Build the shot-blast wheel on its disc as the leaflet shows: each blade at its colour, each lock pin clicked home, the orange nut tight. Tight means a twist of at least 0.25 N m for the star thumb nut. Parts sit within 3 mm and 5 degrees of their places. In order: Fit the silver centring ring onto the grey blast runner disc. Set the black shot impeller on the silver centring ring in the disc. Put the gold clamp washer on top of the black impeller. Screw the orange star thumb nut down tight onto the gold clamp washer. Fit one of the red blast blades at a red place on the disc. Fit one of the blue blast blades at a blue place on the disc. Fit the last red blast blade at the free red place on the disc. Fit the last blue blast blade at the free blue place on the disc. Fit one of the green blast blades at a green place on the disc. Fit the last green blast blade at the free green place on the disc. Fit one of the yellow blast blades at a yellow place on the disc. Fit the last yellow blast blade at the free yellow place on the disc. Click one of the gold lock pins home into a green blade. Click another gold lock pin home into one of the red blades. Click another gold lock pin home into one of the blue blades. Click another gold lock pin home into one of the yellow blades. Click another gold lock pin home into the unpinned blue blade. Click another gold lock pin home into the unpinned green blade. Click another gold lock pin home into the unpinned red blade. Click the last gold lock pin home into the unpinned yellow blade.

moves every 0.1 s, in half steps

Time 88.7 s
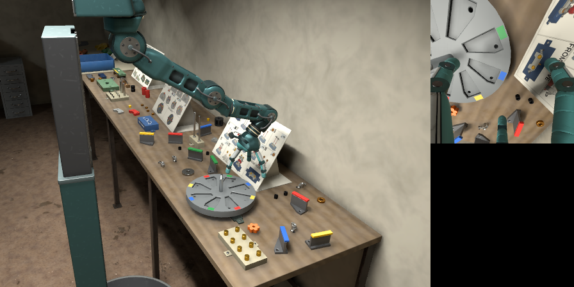C525 R538683594500600500594500534148t500416653i573542653m427542653e498600578

hold
R496506506504494500500t500506500i495497500m505497500
R488518513513482500500t500512500i490494500m510494500
R475526524520468503500t500511500i490494500m510494500
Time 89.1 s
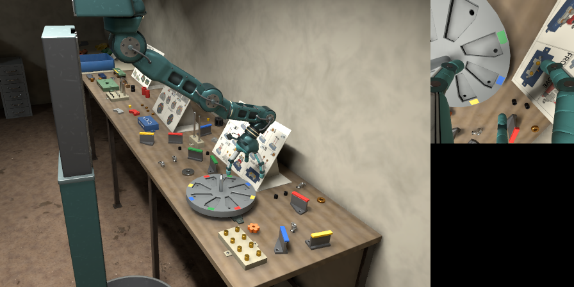C525 R536686596499600506591498542133t500425653i565537653m435538653e496603578

R463528531526456505500t500509500i491495500m509495500
R457522533529450508500t500506500i491495500m509495500
R452514533528444513500t500505500i491495500m509495500
R456504531526442514500t500505500i491495500m509495500
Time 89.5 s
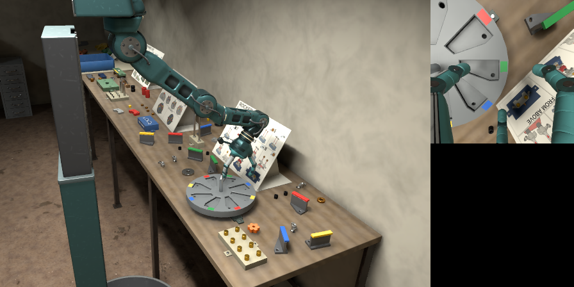C525 R526690604485596524567492574111t500434653i554531653m446531653e491609578

R461496527526440514500t500507500i491495500m509495500
R467492525523440511500t500508500i490494500m510494500
R472488528520438507500t500508500i490494500m510494500
R477488530518436502500t500508500i496498500m504498500
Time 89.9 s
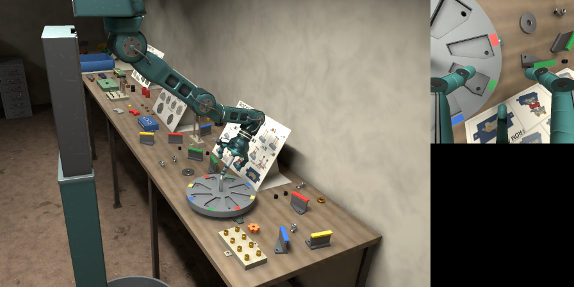C525 R518687610465589528528482594087t500443653i543525653m457525653e489609581

R484486532518436497500t500508500i496498500m504498500
R485488529517440489500t500508500i497498500m503498500
R485488527516442481500t500499500i499499500m501499500
R479488523517448477500t500506499i489494498m511494498
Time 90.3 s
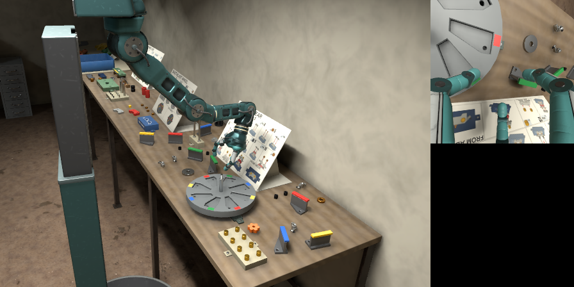C525 R515685616462590522481469593079t500449653i540523653m460523653e481615584

R471486519514454475500t500503500i499499500m501499500
R461484517511460472500t500505500
R453480518510464469500
R435474520506464466500i502501500m498501500
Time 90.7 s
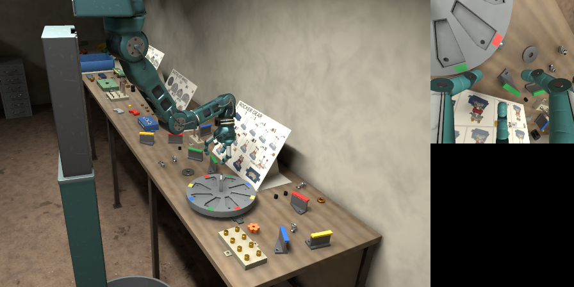C525 R508682619474594520451469582073t500454653i538522653m462522653e464627579

R414468528502460461500
R400476535495458463500
R391494545485454471500
R402520547480450482500
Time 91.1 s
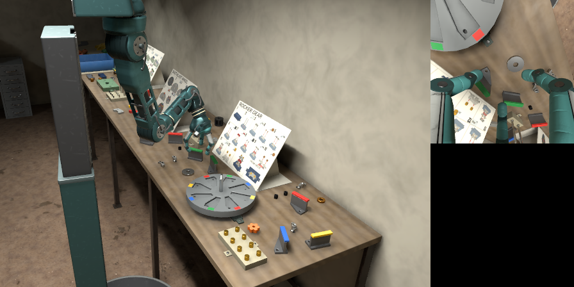C525 R484678627496600509419492557074t500455653i539523653m461523653e444634575

R426544541481452490500
R451552529487458494500
R472546517494466496500
R486530507499480498500
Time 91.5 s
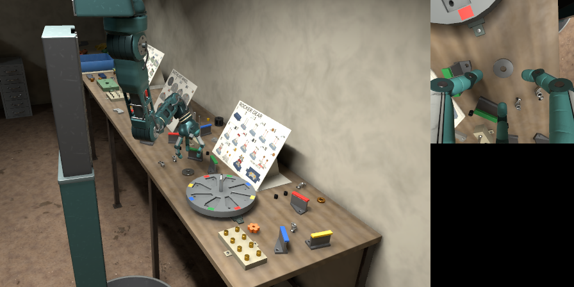C525 R475688632500600500405501532074t500455653i539523653m461523653e439635575

R494512502
hold
hold
hold
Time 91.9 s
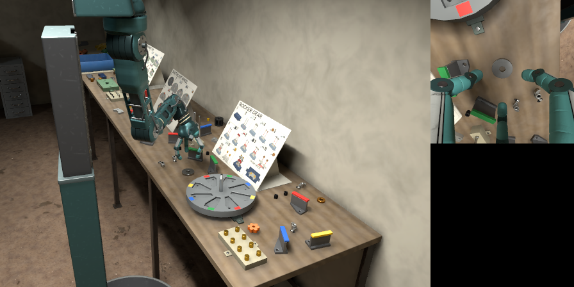C525 R474688632500600500405500531074t500455653i539523653m461523653e438635574

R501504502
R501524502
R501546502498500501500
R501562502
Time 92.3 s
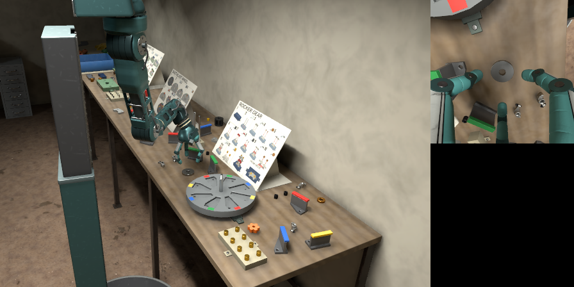C525 R474695633500600499405500531074t500455653i539523653m461523653e438635575

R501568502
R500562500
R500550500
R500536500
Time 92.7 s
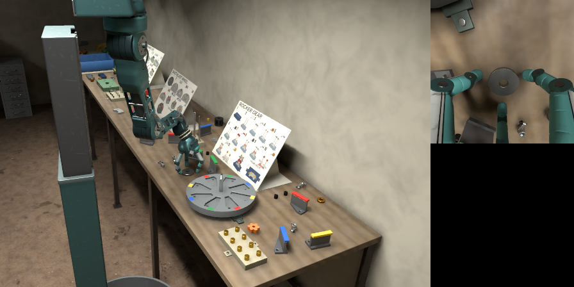C525 R474708633500600499405500531074t500455653i539523653m461523653e439634577

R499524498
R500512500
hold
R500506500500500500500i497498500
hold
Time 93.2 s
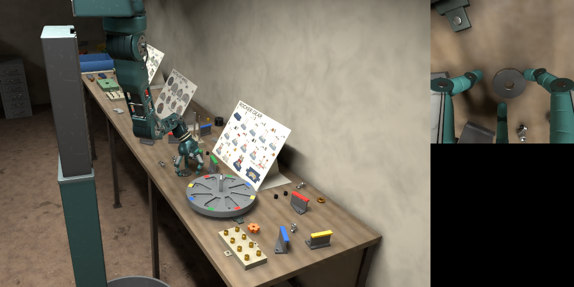C525 R474710633500600500405500531075t500455653i541524653m461522652e439634578

R500500500i496498500
R500480500
R503452501i496497500
R503426501
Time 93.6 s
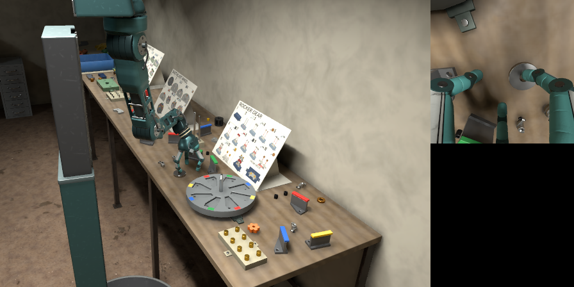C525 R475703633500600500405500531073t500455653i539522653m461523653e439634576

R499414498i499499500
R499424498i501501500
R499444498
R500470500
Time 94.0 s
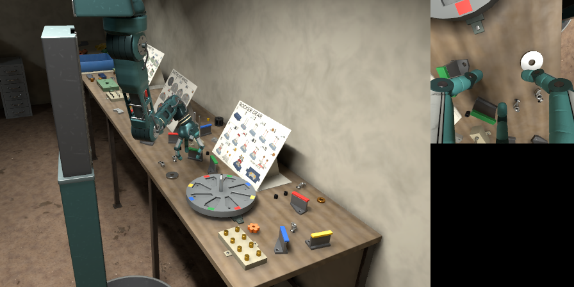C525 R474688632500600500405500531074t500455653i539522653m461523653e438635575

hold
R500498500
hold
R497500497500498500500
R479500489500490500500
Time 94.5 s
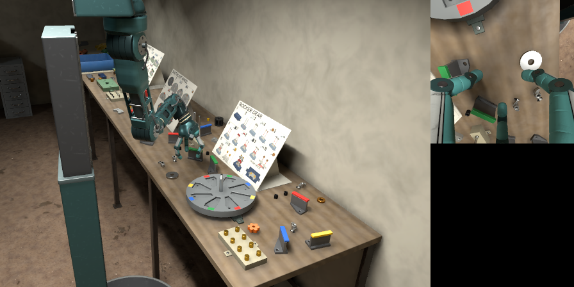C525 R474688632500600500405500530074t500455653i539522653m461523653e438635575

R459500481500482500500
R441500473502476499500
R432500468502472499500
R442498470500476500500
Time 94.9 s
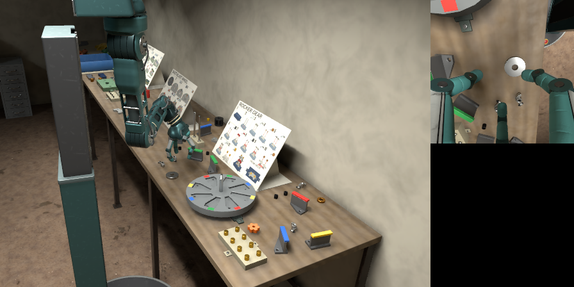C525 R462688627501600500401501513074t500455653i539522653m461523653e433637564

R457498478500482500500
R479500489501490502500
hold
R500500500
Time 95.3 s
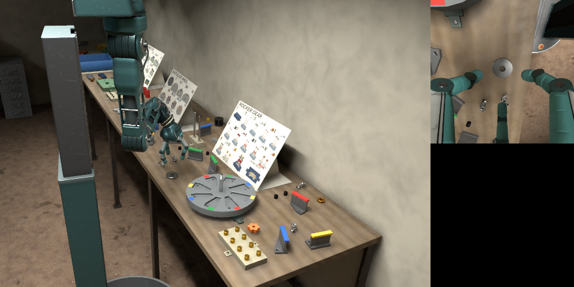C525 R457688624500600501400500504074t500455653i539522653m461523653e432638559

hold
R500504500
R498526501498500501500
R498550501
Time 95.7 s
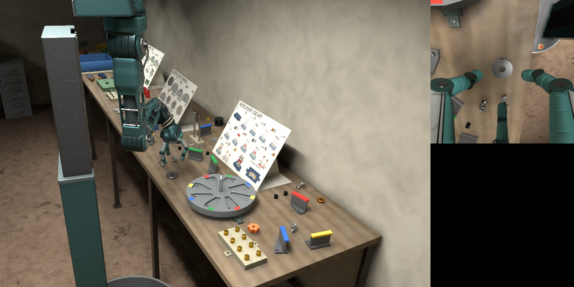C525 R457689624500600500400500505074t500455653i539522653m461523653e432638559

R501566502
R501572502
R500564500
R500550500
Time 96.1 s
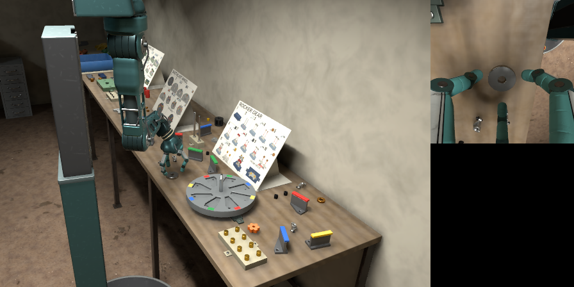C525 R457705624500600499400500505074t500455653i539522653m461523653e432638560

R500536500
R500524500
R500514500
R499506498
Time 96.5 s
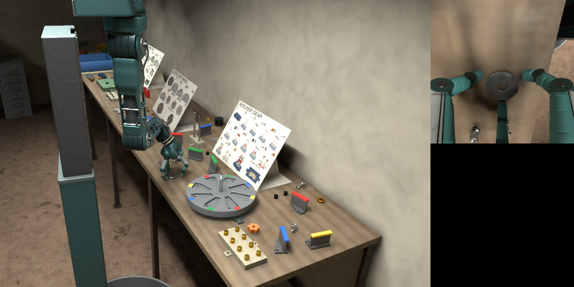C525 R457710624500600500400500504074t500455653i539523652m461522652e432638561

hold
hold
Rt500506500i495497500m505497500
Rt500512500i490494500m510494500
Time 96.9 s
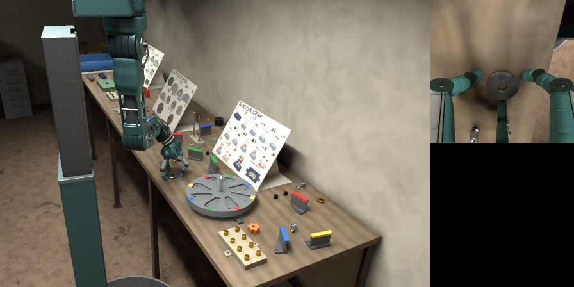C525 R457710624500600500400500504073t500455653i539523652m461522652e432638561

Rt500513500
Rt500506499i491495500m505497500
Ri496498500m504498500
Rt500506499i495497499m505497499
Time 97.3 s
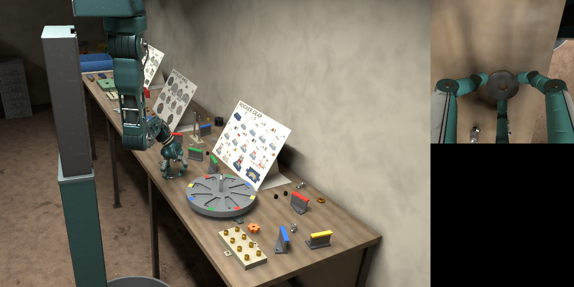C525 R457710624500600500400500505055t500464652i532518652m469518652e432638561

Rt500516496i483490494m518490494
Rt500524491i472484487m528484487
R499494498t500526490i470482485m530482485
R499474498t500524490i472484486m528484486
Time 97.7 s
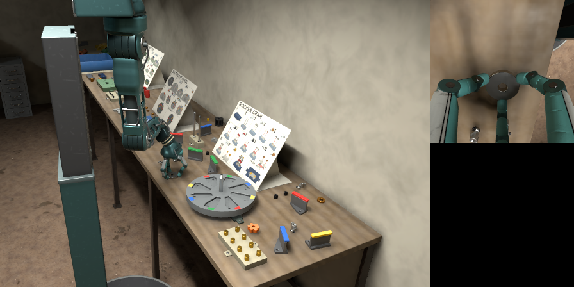C525 R457709624500600500400500505050t500467652i530517652m471517652e432638561

R500444500t500522492i474485488m526485488
R501416497t500521492i475486489m525486488
R514400486500506500500t500520493m524486489
R539400468498514501500i476486490
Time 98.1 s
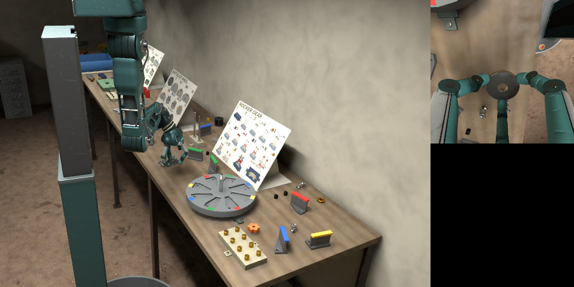C525 R458693623500600500400500506051t500467652i530517652m471517652e432638558

R564414448496522501500t500519493i477487490
R582432433496526501500m523487490
R592450425498530501500
R594460420497532499500
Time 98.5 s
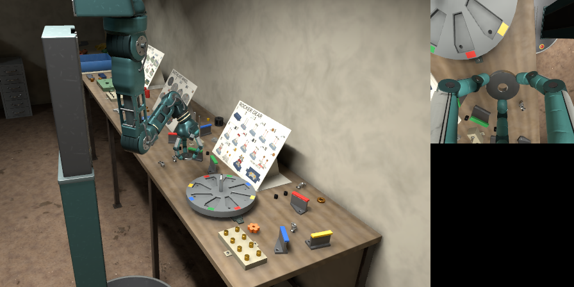C525 R477677607498600499404499528051t500467652i530517652m471517652e433638556

R593464418497532499500
R592466416497532499500
R594470416499534496500
R594474414499532496500
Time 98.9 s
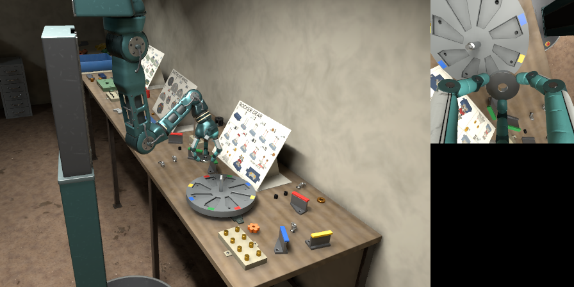C525 R497670590499600499414499551051t500467652i530517652m471517652e437638558

R587486418499530498500
R572508430499526498500
R550528451499516496500
R522542479
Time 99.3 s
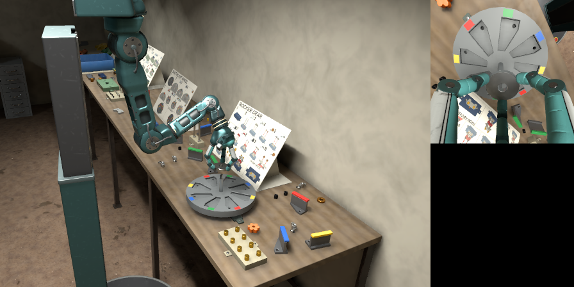C525 R511673577499600500423499563051t500467652i530517652m471517652e443637559

R504540494499502498500
R498520501
hold
hold
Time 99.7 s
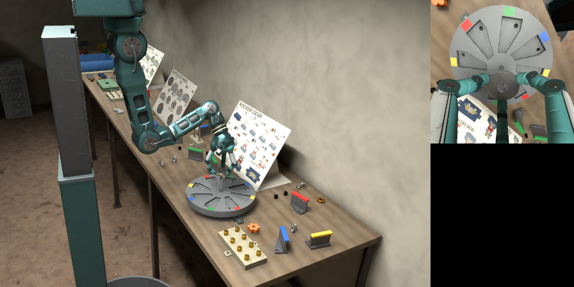C525 R511677577500600500423500564051t500467652i530517652m471517652e442637558

hold
R504510499
R504522499499500498500
R502532499
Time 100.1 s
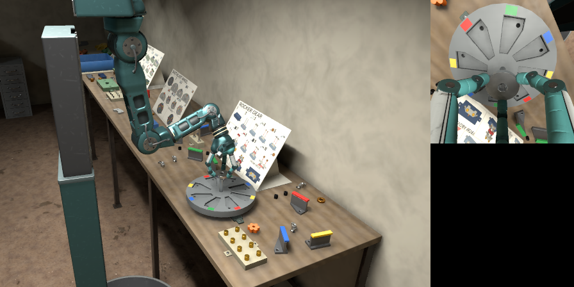C525 R512680577500600499423501564051t500467652i530517652m471517652e442637558

R501536502
R500544500
R500552500
R500552500
